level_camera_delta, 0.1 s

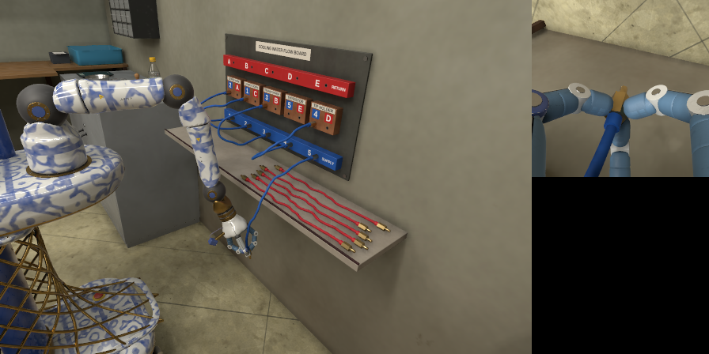R -28 737 851, 47 87 -14, -13 23 96, 11, tips 0 -16 131, 10 6 130, -12 6 132. Base. Camera 1314, 2 46 89, 100 -4 0

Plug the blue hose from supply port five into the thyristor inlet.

R475458517512508503489t500512491i487492490m518490485 B500500500
